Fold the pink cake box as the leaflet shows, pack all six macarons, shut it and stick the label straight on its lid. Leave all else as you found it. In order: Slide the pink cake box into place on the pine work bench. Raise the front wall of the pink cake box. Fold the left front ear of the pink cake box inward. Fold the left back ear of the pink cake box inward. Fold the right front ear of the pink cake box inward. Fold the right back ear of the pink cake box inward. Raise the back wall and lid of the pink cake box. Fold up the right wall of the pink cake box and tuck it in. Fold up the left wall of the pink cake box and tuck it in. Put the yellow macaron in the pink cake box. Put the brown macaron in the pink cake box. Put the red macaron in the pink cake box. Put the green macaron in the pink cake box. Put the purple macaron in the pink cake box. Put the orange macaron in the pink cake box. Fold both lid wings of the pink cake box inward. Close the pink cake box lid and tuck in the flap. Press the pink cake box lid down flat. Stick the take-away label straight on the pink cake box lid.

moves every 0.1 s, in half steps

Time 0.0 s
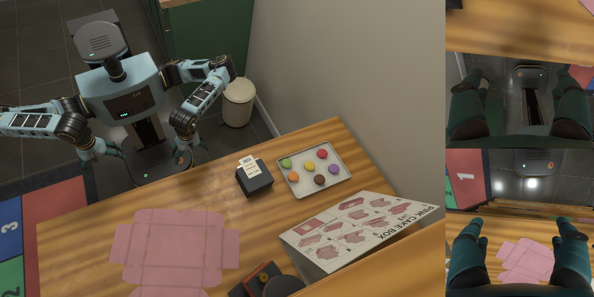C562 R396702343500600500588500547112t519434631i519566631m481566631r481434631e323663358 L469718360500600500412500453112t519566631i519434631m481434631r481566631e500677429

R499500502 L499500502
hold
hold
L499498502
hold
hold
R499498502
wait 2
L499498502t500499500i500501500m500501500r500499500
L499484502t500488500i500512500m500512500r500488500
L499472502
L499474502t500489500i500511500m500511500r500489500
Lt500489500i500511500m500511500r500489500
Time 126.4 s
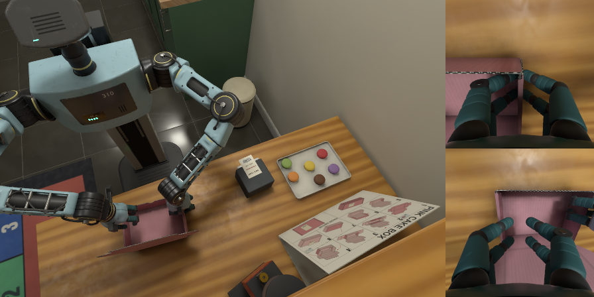C562 R422720294517598506594482528017t519484631i519517631m481517631r481483631e340643299 L462744312502600501597498526001t519509627i519491627m481491628r481509627e504655365

R596500475511500455500t500505500i500495500m500495500r500505500e519548490
R603508484510500457500t500505500i500495500m500495500r500505500e533552491 Lr500489496
R610516493510500459500t500505500i500495500m500495500r500505500e545556494
R618524505509502461500t500505500i500495500m500495500r500505500e559564497
R620530512509502465500t500505500i500495500m500495500r500505500e566564502 Lr500489495
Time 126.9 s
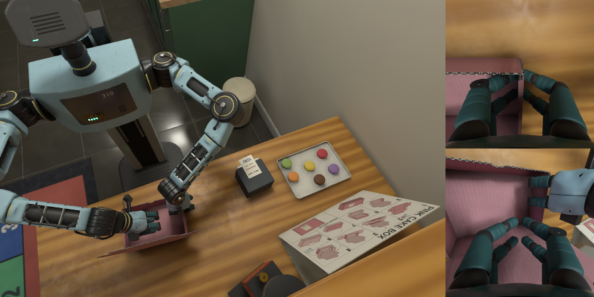C562 R445722292545588514585453525002t519491631i519510631m481510631r481490631e348653298 L462744312502600501597498526001t519509627i519491627m481491628r481509628e504655365

R619532518509502465500t500505500i500495500m500495500r500505500e572570508 Lm500512494
R615532519507500466500t500502499i500498499m500498499r500503499e571568515
R584524515503500475500t500507496i500489495m500490495r500511495e554552515
R543512510501502485500t500504498i500493497m500494497r500506497
R515504506m500495498 Li500512494
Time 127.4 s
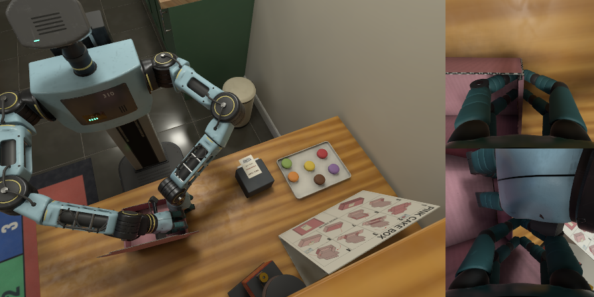C562 R467727295560578518574437522000t519495630i519507631m481506630r481494631e360665300 L463744312502600500597498526001t519509627i519491627m481491628r481509628e504655365

Rr500505498
Ri500495498
Rt500503499r500505498
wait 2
Rm500496498 L499498504
Rr500504498
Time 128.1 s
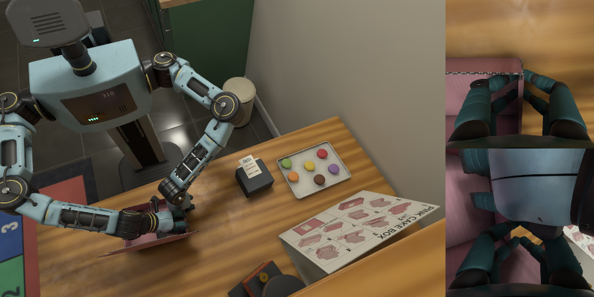C562 R467727295562577518574436521000t519494631i519507631m481507631r481494631e360665300 L462744312502600501597498526001t519509627i519491627m481491628r481509628e504655365

hold
hold
R493508502500502500500t500502499
R489518502500504500500i500496498
R487524501 L497498501
R489522500498504499500 Lt500496498m500512493
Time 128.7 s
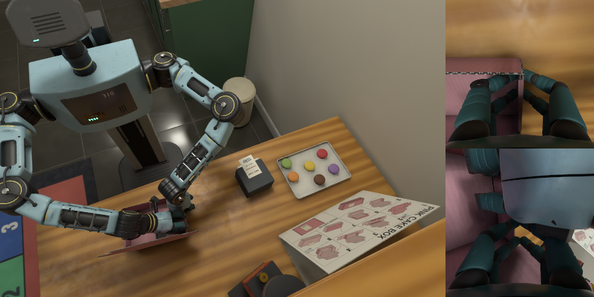C562 R466730295562577517574436520000t519494631i519507631m481507630r481494631e359666300 L463744312502600501597498526001t519509627i519491627m481491628r481509628e504655366

R489520500
R489522500t500507497i500486493m500487494r500512494
R490526498t500511494i500476487m500478488r500519489
R490528498t500512493i500473484m500474485r500520487
R488530498i500472484m500473484r500519489
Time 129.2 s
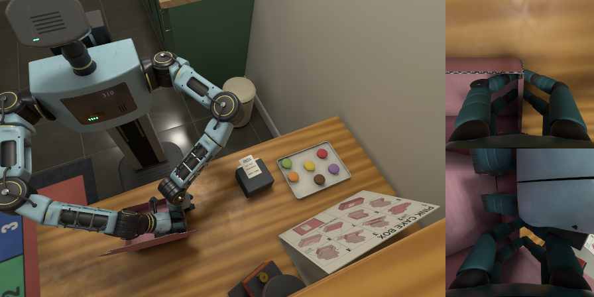C562 R465732295563576516573435519000t519501627i519510632m481509632r481501627e358668300 L462744312502600500597498526002t519509627i519491627m481491628r481509628e504655365

R488532498
Ri500470483m500471483
Rt500506498i500471485m500472485r500513494
Rt500503499i500473486m500474486r500511494
Rt499499502i500478491m500479491r500505499
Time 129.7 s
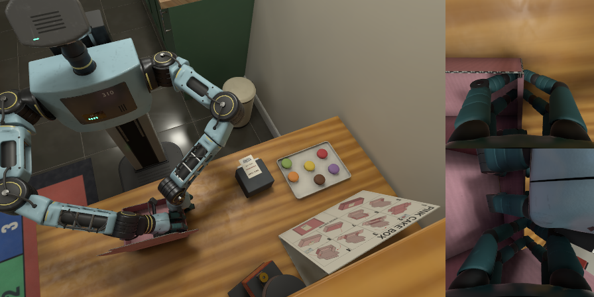C562 R464734294564575516573434519000t519505625i519512632m481512633r481504626e357669300 L462744313502600500597498526002t519509627i519491628m481491628r481509628e504655365

Rt499495503i500485494m500486494r500499501
hold
Ri500484494
Rt500499501m500485494
R494522500 Lt500497499i500510494m500510494r500491496
R494524500 L500498500t500498499i500509495m500509495r500492496
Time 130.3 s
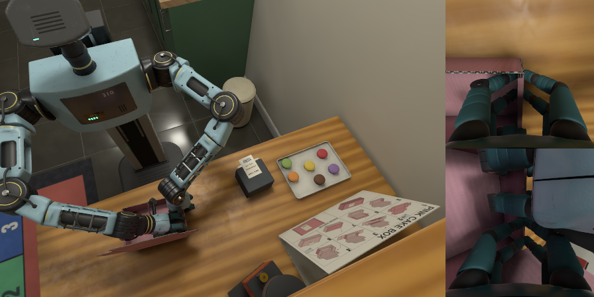C562 R464734294564575516573434519000t518501628i519512632m481511632r481502627e357669300 L462744312502600500597498526002t519510627i519491628m481491628r481509628e504655365

R492528499 Lt500499500i500508496m500508496r500493497
R492530499 Li500507496m500507496r500494497
R492532499 Lt500499500i500507497m500507497r500495498
Li500506497m500506497
hold
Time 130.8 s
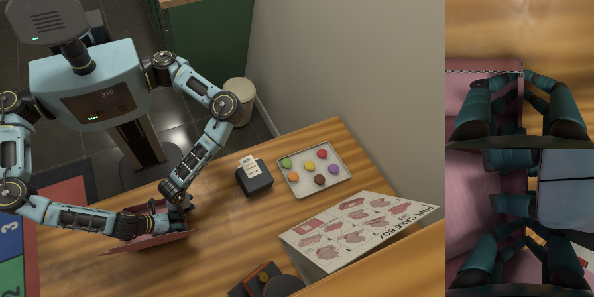C562 R463735294564575516572434519000t518501629i519514633m481514633r481502627e357670300 L462744313502600500597498526003t519511628i519491628m481491628r481510628e504655365

hold
Li500505497m500505497
Lt500499500i500504498m500504498r500496498
Li500501500m500501500r500499500
Lt500501500i500499500m500499500r500501500
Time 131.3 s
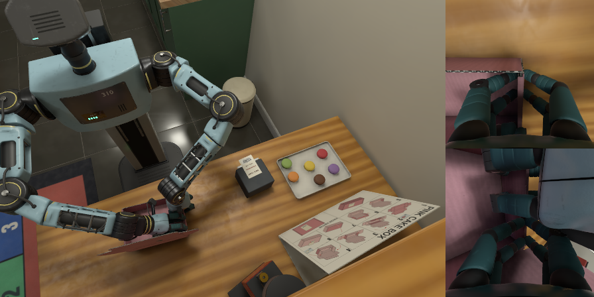C562 R463735294565575516572434519000t518500629i519515633m481514633r481502627e357670300 L462744313502600500597498526004t519511628i519490628m481490628r481510628e504655365

hold
hold
hold
hold
hold
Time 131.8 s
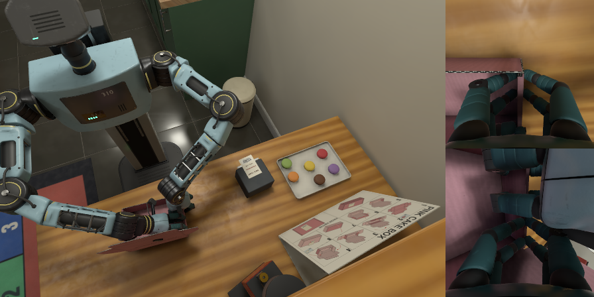C562 R463735294565575516572434519000t518500629i519515633m481514633r481502627e357670300 L462744313502600500597498526006t519512628i519489628m481489628r481511629e504655365

hold
L501502496
hold
L501502496
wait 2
R481490499500500511500
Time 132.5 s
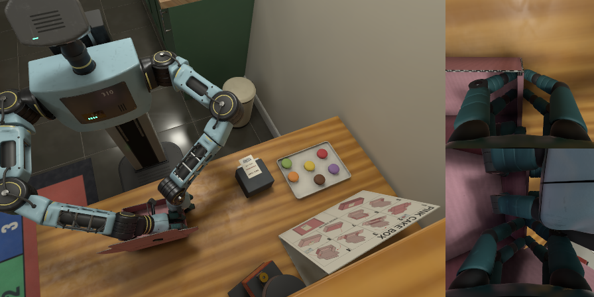C562 R463735294565575516572434519000t518500629i519515633m481514633r481502627e357670300 L462744312502600500597498526006t519512628i519489628m481489628r481511628e504655365

R464454499498500516500e483442489
R437434501494500528500e469414486 Li500501500m500501500
R417428509491498535500t500499500i500491497m500490497r500499501e469400492
R399442510490498543500m500492497
R394456508489498545500r500501500
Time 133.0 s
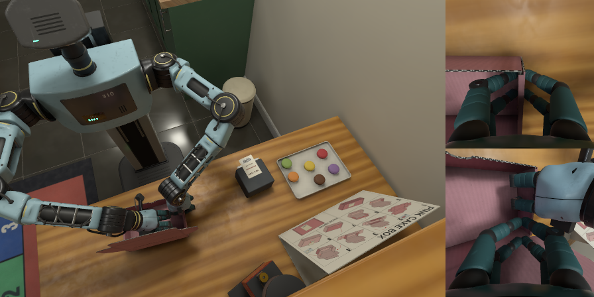C562 R450724294549586512583449522000t518496630i519509632m481509632r481497630e350654298 L463744312502600501597498526006t519512628i519490628m481489628r481511628e504655365

R389472500488500547500i500493497r500502499
R383486491488500547500
R377498487490500548500m500494497e471454508
R377506485490500548500
R387526486491500546500t500501500i500494497
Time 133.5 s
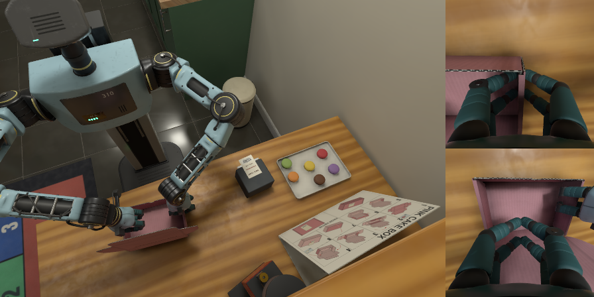C562 R425722292519598504595480525000t518496630i519508632m481508631r481495630e342643299 L463744312502600501597498526006t519512628i519490628m481489628r481511628e504655365

R406544487490500541500r500503499
R437540491493500529500
Rt500501499m500495498
Rr500503498
hold
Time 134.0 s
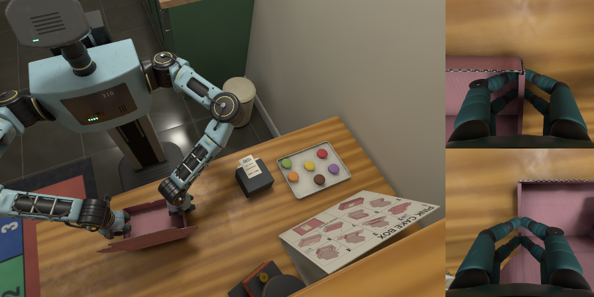C562 R412728290501600500597499525000t518496630i519508632m481508631r481495631e342642299 L463744312502600501597498526006t519512628i519490628m481489628r481511628e504655365

hold
hold
R496512505t500501500r500503499
R495524507502500501500i500495498m500496498
R495530507t500501500
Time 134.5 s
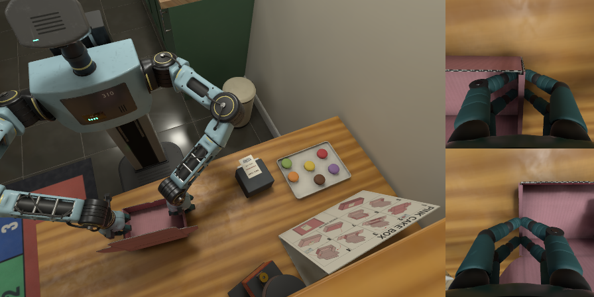C562 R412731290500600500597500525000t518496630i519508632m481507631r481494630e342643299 L463744312502600500597498526006t519512628i519490628m481489628r481511628e504655365

R496528505t500500499
R497526503i500495497
R497526503e511510498
R495526502t500503499i500493497m500494498r500506497
hold
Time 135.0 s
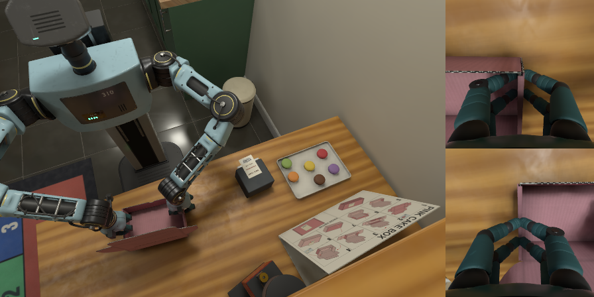C562 R412733291501600500597499525000t518496629i519506630m481505629r481495630e343644299 L463744312502600500597498526006t519512628i519490628m481489628r481511628e504655365

R496524500501500503500t500503500i500493498
Rm500494498
Rt500504500r500507498
Rm500493498
Ri500492497 Li500500499
Lm500501499
hold
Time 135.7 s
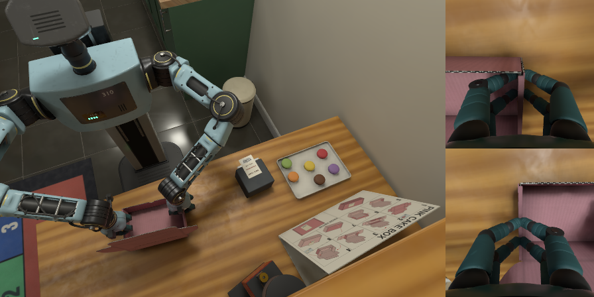C562 R412733291500600500597500526000t518496629i519506630m481505630r481496630e344644299 L463744312502600500597498526006t519512628i519489627m481489628r481511628e504655365

R493502502t500502500i500494498m500495498r500505498 Lt500501503i500498504m500494503r500501503
R489462502t500493501i500503500m500504500r500495500 Li500497504m500493504
R464436505501498498500t500484502i500513501m500514501r500485501 Lt500500502i500498503m500494503r500500502
R427430512500496494500t500482501i500516501m500516501r500483501e407462518 Lt500496501i500503501r500496501
R393446521501494492500m500513501e380472527 Li500504500r500495500
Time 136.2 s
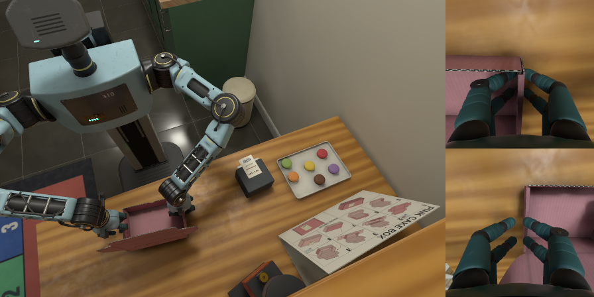C562 R407725291501600500596499526017t518483631i519516631m481516631r481484631e336640300 L463744312502600501597498526008t519512631i519487631m481483631r481511631e504655365

R375462523503492493500 Lt500495500i500505500m500499500r500495500
R372470521505492493500e351518547 Lt500499500i500501500m500501500r500499500
R371474519505492493500e350538560 Lt500495498i500508497m500507498r500493497
R370474520505492493500e355548577 L492498505500496500500t500491496i500515493m500514495r500487493
R369474522505492493500e361564592 L473496513500492500500t500489494i500519490m500517493r500483491
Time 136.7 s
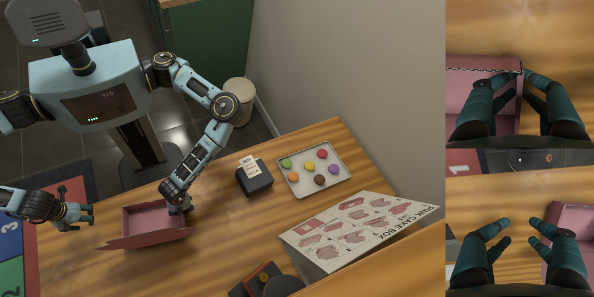C562 R380718294508600503594492532029t518477631i519522632m481523631r481477632e304643311 L462744312502600501596498526002t519508631i519490631m481487630r481506630e504655365

R370474525503490493500 L453494522500486500500r500486493
R371474523502490494500 L432496527500482500500m500513494
R394480519503492497500 L419498533500478500500
R435488513503496499500 L414500535500476500500i500517492
L414500535500476500500
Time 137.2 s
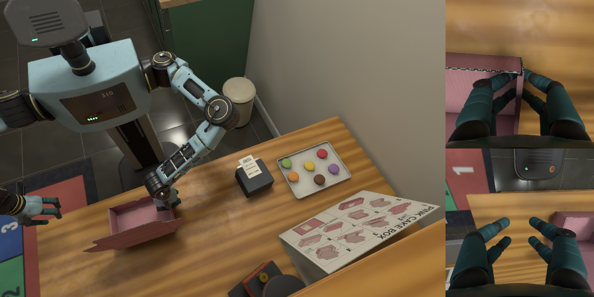C562 R356713298513599505592486537029t518477631i519523632m481523631r481477632e282658333 L448743317502600501592497539001t519508630i519491631m481488630r481506630e500655361

L414500535499476502500e462502466
L421502534499478502500e461502468
L431504529499482502500e462502470
L448504523500488500500e472506478
Le482504486
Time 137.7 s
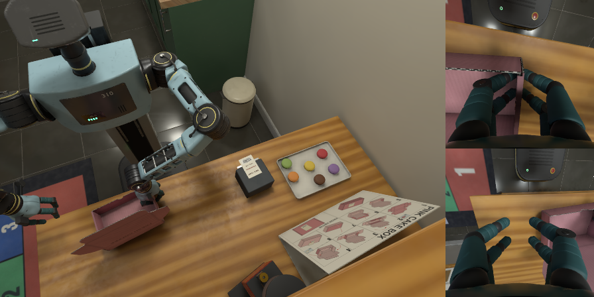C562 R355713298513599505592486537029t518477631i519523632m481523631r481477632e282658333 L432744323502600501585498553001t519508630i519491631m481488630r481506630e492655354

R501500503 L489502506
L499500502499498502500
hold
L501500503
hold
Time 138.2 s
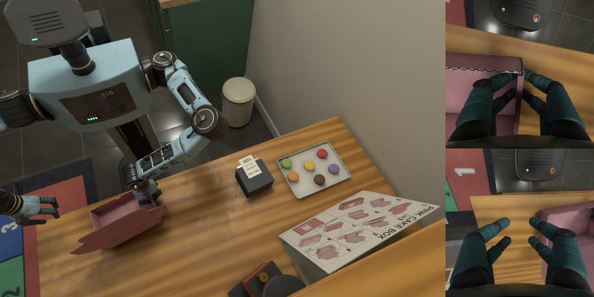C562 R355713298513599505592486537029t518477631i519523632m481523631r481477632e282658333 L430744324502600501584498554001t519508630i519491631m481488630r481506630e491656353

B501507500
B502518500
B503530500
B505541500
B506551501
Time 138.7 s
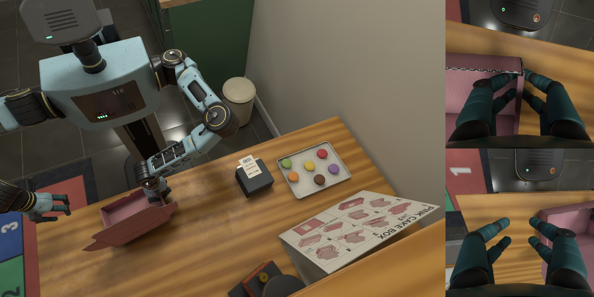C562 R366713301513599505592486537029t518477631i519523632m481523631r481477632e294657336 L442744327502600501584498554001t519508630i519491631m481488630r481506630e504656357

B507557501
B507561500
B507562500
Li500518491r500487494 B507560500
B506555500
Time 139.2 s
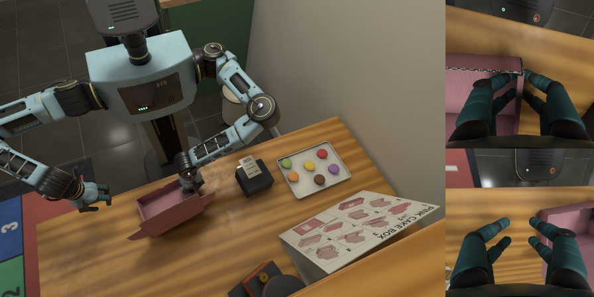C562 R399713310512599505592486537029t518477631i519523632m481523631r481477632e326658345 L475744336502600501584498554001t519508630i519491631m481488630r481506630e535656365

B505548500
B505539501
B504528501
B502516500
hold
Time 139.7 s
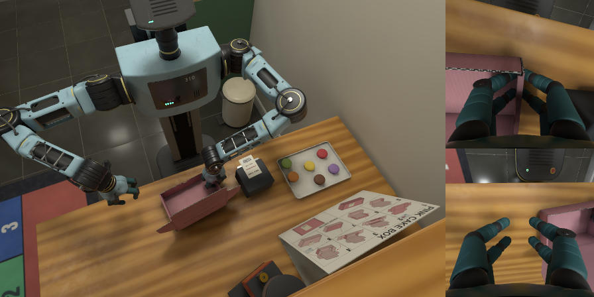C562 R419713315512599505592487537029t518477631i519523632m481523631r481477632e344658350 L494745341501600500584499554001t519508630i519491631m481488630r481506630e554656371

hold
hold
hold
hold
hold
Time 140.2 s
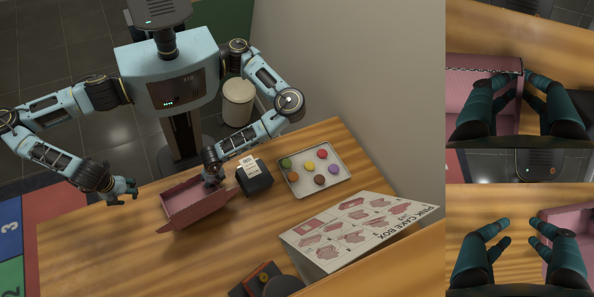C562 R417713315513599505592486537029t518477631i519523632m481523631r481477632e344658350 L493744341502600501584498554001t519508630i519491631m481488630r481506630e554656371

hold
hold
hold
hold
hold
E507500
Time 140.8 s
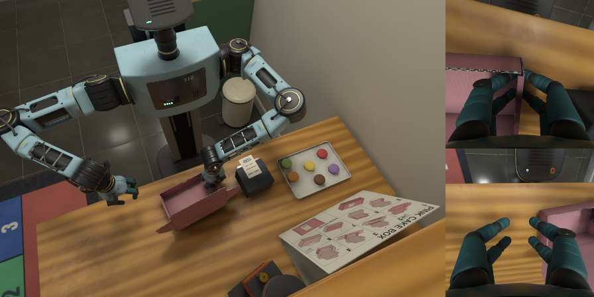C562 R418713315513599505592486537029t518477631i519523632m481523631r481477632e344658350 L493744341502600501584498554001t519508630i519491631m481488630r481506630e554656371

E529502
E558504
E578506
E578506
E556504
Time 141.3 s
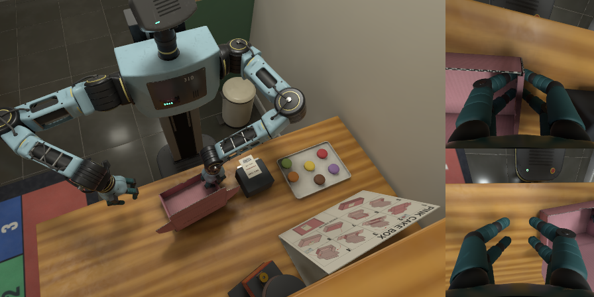C562 R417713315513599505592486537029t518477631i519523632m481523631r481477632e344658350 L493744341502600501584498554001t519508630i519491631m481488630r481506630e554656371

hold
hold
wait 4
Lt500492497i500516492m500511495r500489495
Lt500497499i500507497m500505498r500496498
Lt500501500i500499500m500499500r500501500
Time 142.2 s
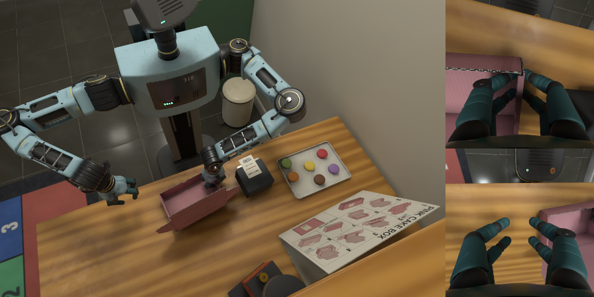C562 R417713315513599505592486537029t518477631i519523632m481523631r481477632e344658350 L493744341502600501584498554002t519509631i519490631m481488630r481506631e554656371

Lt500503500i500497500m500497500r500503500
Lt500504500i500495500m500495500r500504500
Lt500515500i500486500m500484501r500518500
Lt500518500i500483500m500482501r500520500
Lm500489501
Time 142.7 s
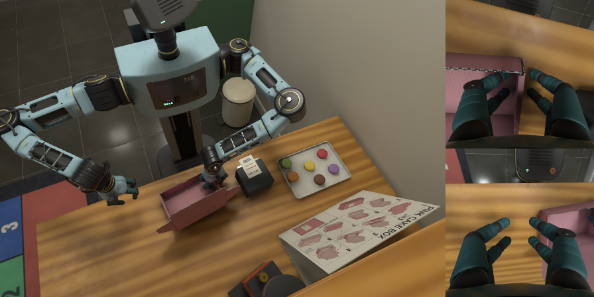C562 R417713315513599505592486537029t518477631i519523632m481523631r481477632e344658350 L493744341502600501584498554033t519525631i519476631m481472631r481523631e554656371

Li500493500m500496500
hold
L500498503
L500496503
L501494501
L501486501
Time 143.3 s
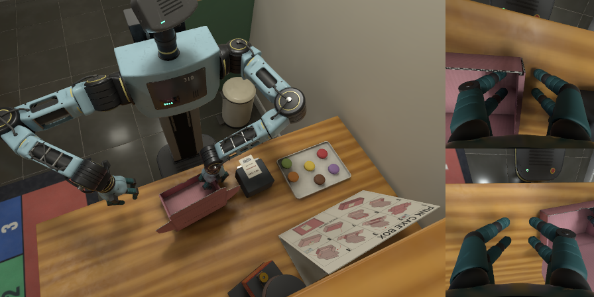C562 R417713315513599505592486537029t518477631i519523632m481523631r481477632e344658350 L493744341502600501584498554041t519529631i519472631m481471631r481529631e554656371

L501476501
L500442503
L503404503
L527392515499500501500
L560404527499502504500e561450564
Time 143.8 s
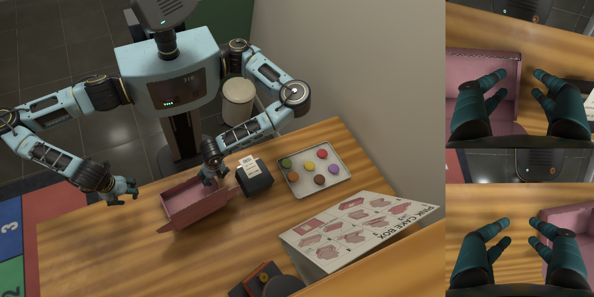C562 R417713315513599505592486537029t518477631i519523632m481523631r481477632e344658350 L494730341501600500584499554041t519529631i519471631m481471631r481529631e557649374

L591428540499502504500
L614446548499502504500
L627462549497502506500
L631474545497502506500
L635488538497502506500
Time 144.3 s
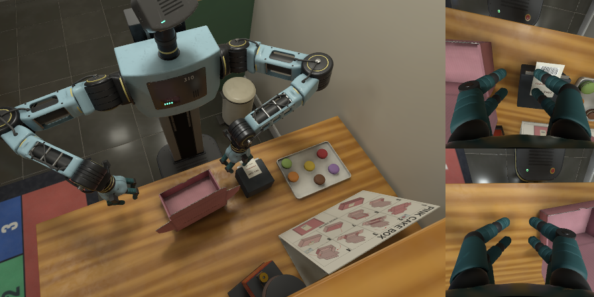C562 R418713315513599505592486537029t518477631i519523632m481523631r481477632e344658350 L517719350497600497585504553041t519529631i519471631m481471631r481529631e576646399

L638498529499502504500e547522636
L641506521499502504500
L642512517499502504500
L643514515499502504500
L643516515499502504500
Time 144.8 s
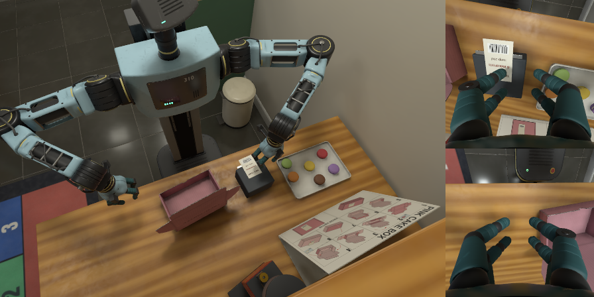C562 R418713315513599505592486537029t518477631i519523632m481523631r481477632e344658350 L546719354492600495585510551041t519529631i519471631m481471631r481529631e582652425

L643516515496502504500
L643516515496502504500
L643514515497502503500
L643516515497502503500
L642514514497502503500
